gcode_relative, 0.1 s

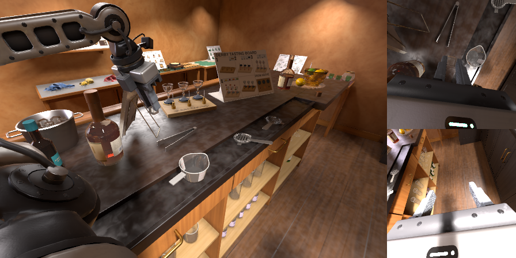R 530 -232 246, 84 12 -53, 14 -99 0, 76. L 318 481 202, 36 9 -93, 22 -97 0, 20. Base. Head 48 30. Camera 101 67 383, 58 64 -50, 74 -67 0

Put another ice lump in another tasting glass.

T2 G91 G1 X0.0 Y0.0 Z0.0 A0.0 B0.0 C0.0 S17.4
M100 (base) 31.9 0.0 0.0
